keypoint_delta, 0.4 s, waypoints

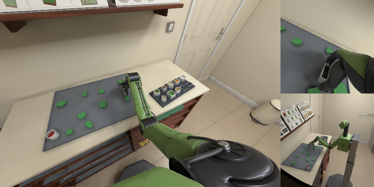R -118 544 522, -14 99 -5, -33 0 95, 71, tips 15 4 124, 24 90 125, 7 90 125, -10 40 66. Base. Head -18 48. Camera 592, 0 74 67, 100 0 0

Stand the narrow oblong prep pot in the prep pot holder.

R500502500499500504502500496t500504500i500496500m500496500r500500499 B500500500 E501500
